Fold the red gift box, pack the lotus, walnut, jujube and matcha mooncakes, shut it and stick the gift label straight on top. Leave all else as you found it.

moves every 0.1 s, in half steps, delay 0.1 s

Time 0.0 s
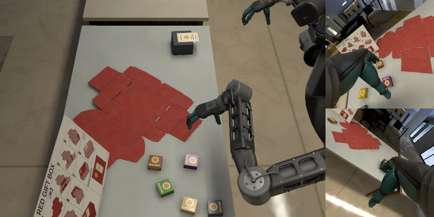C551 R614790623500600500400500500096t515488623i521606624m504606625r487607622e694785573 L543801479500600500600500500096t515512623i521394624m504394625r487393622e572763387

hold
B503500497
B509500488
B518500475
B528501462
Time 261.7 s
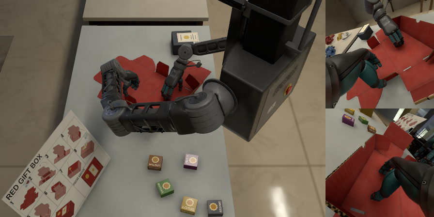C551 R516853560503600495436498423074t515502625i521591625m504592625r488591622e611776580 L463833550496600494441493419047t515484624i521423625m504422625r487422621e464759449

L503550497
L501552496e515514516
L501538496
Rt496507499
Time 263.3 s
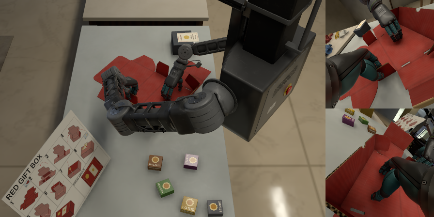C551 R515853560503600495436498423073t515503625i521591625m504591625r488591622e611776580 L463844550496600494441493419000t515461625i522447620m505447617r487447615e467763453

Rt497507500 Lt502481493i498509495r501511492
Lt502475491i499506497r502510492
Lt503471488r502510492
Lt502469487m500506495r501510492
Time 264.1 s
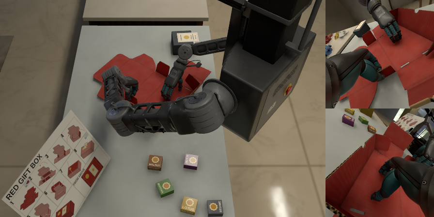C551 R515853560503600495436498423073t515502624i521591625m504591625r488591622e611776580 L463843549495600494441493420000t515465625i520453617m505452613r489454610e467763452

L526484481503498503500t503481493
Rt498507500 L533484476504498504500t505474489r501508497
Rt498507500 L536488470503498506500t506467486i500505497m500503498r502508497
L540492469503498506500i500507496r502508496
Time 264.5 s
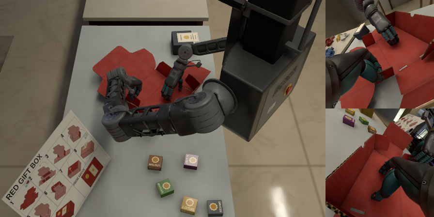C551 R516853560503600495436498423073t514503624i521591625m505592625r488591622e611776580 L468840546492600497441493420000t514468626i520455615m505455611r488456610e464762445

L544498470504498504500t507467485i500507495r501509494
Rm498496502 L546504469503498503500
L547514467503498503500
Rt499507500m497495502 L544522467503498503500e498504473
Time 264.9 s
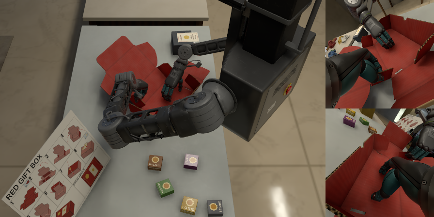C551 R516853560503600495437498422073t514503624i521591625m506592625r488591622e611776580 L474838542486599501441493419000t512468625i520456615m505455611r489457609e462761437

L541528467501498501500
Rt499507501 L537534469500498500500
Rm496495502 L533538471500498500500
L525538474t512466486r501506497
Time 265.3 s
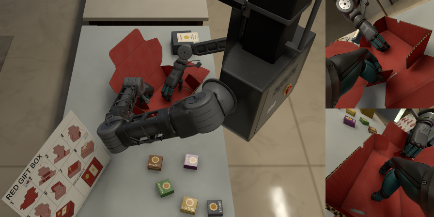C551 R516853560503600495437498422073t514503624i521591625m506592625r488591622e611776580 L480840538482598504442493419000t510468625i520456615m505455611r489457608e461762433

Rm496495502 L518540478499500499500t513467486r501508495
Rm496495502 L509542484t513467486
Rm496494502 L502542486t512467486
Rt501507500m496494502 L497538486t511468486r502508495
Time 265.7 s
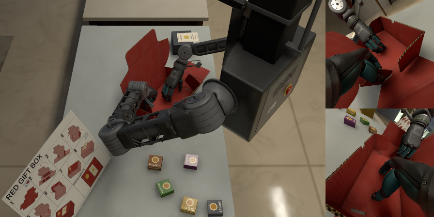C551 R516853559503600495437498422073t513503624i521591625m505592625r488591622e611776580 L484844536481598505442493419000t515467625i520455615m505454612r489458608e462764432

L494532486r502508495
hold
Rt502506501
Rt503506501m496493502
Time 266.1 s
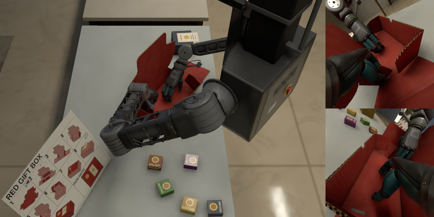C551 R516853559503600495438498422073t513504624i521591625m504592625r488591622e611776580 L485846536481598505441493419000t519466624i520453616m506454612r489459608e463765433

Rm496492502
R511518502
R510494501t504506501
R507464501t503503501m498491502
R501432501t500496500m499493501
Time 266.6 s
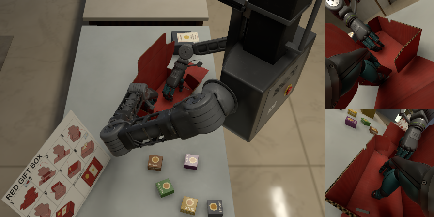C551 R518852560505600495437499422065t516509625i521591625m501588627r487591622e612776580 L484847536481598505441493419000t519465624i521453616m505454612r490460607e463765433

R506408508497512506500t499495499m502502499 Lt503470486r500501499
R520396519491526516500t499495499m503505498 Lt499473489r500501499
R538400530485540527500m503506498e614444519 Lt497475490r500502498
R548416539483548536500e632434508 Lt495475490r500504497
